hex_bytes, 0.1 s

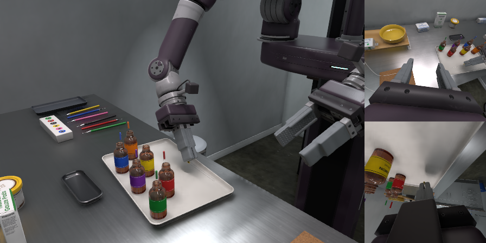R 14 352 611, 28 74 -61, 71 26 65, 3. L 180 226 422, -78 59 -23, -26 3 97, 60. Camera 1252, 0 40 92, 100 1 0

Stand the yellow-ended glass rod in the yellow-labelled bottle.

7F07D57AE85084A72DFFF8008008008008008005D8
